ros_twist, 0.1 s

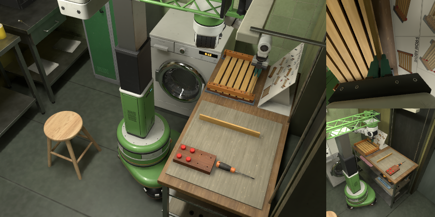R 588 350 970, 0 -1 -100, 100 -4 0, 9. Base. Camera 673 -1287 2311, -28 62 -73, 91 40 -1

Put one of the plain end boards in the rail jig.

twist: {linear: {x: 0.041, y: 0.096, z: -0.033}, angular: {x: -0.01, y: 0.03, z: 0.07}}
gripper: {position: 0.000}
cmd_vel: {linear: {x: 0.000, y: 0.000}, angular: {z: 0.00}}
